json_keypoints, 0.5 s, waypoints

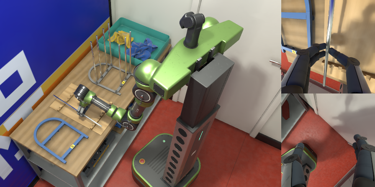R 205 -593 785, 8 -24 -97, -46 -87 18, 126, tips 0 -75 146, 12 74 147, -12 74 147. L 491 383 873, -1 37 -93, 21 -91 -37, 3, tips 0 9 143, 12 -11 146, -12 -11 146. Base. Camera -480 871 2496, 41 -44 -80, -70 -71 3
{"right": {"points": [196.0, -564.4, 901.5, 239.1, -529.7, 772.4, 171.6, -656.6, 798.3], "thumb": [0.0, -74.9, 145.6], "index": [11.5, 73.6, 146.7], "middle": [-11.5, 73.6, 146.7]}, "left": {"points": [491.6, 338.1, 984.9, 493.3, 372.4, 869.3, 488.6, 393.0, 877.6], "thumb": [0.0, 8.5, 143.2], "index": [11.5, -11.3, 146.2], "middle": [-11.5, -11.2, 146.1]}, "base": [0.0, 0.0, 0.000]}

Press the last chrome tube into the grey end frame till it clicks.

{"right": {"points": [195.9, -564.6, 901.4, 239.1, -529.8, 772.3, 171.5, -656.7, 798.2]}, "left": {"points": [439.2, 263.7, 1057.6, 507.4, 261.4, 958.4, 507.8, 281.3, 960.3], "thumb": [0.0, -20.2, 124.4], "index": [11.5, 16.8, 131.1], "middle": [-11.5, 14.9, 131.2]}, "base": [0.0, -0.2, 0.000]}
